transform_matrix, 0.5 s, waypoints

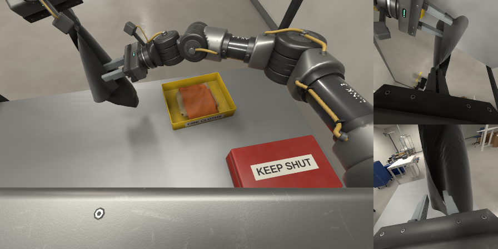R 509 243 293, -13 95 -30, 99 13 0, 36. L 534 277 434, 56 11 -82, -40 91 -15, 3. Base. Head 0 61. Camera 116 0 672, 48 0 -87, 0 -100 0
right matrix: -0.038 0.991 -0.126 0.509 0.299 0.132 0.945 0.243 0.954 -0.002 -0.301 0.293; gripper: 0.036
left matrix: -0.727 -0.398 0.560 0.534 -0.408 0.906 0.114 0.277 -0.553 -0.145 -0.820 0.434; gripper: 0.003
base: 0.000 0.000 0.000
head: 0.001 1.065

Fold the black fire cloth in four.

right matrix: -0.047 0.987 -0.153 0.510 0.281 0.160 0.946 0.249 0.959 0.001 -0.285 0.271
left matrix: -0.727 -0.397 0.560 0.535 -0.406 0.906 0.114 0.277 -0.553 -0.145 -0.820 0.435; gripper: 0.000
